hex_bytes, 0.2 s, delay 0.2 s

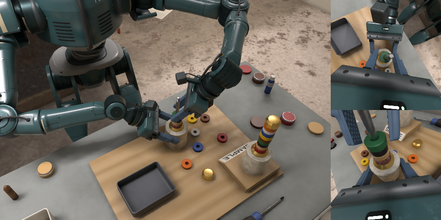R 33 715 543, 85 53 0, 0 -1 -100, 71. L 37 625 543, -56 82 10, 17 -1 99, 41. Base. Camera 784, 0 75 66, 100 0 0

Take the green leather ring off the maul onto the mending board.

80080080080080080070B800800800800800800FC9800800800
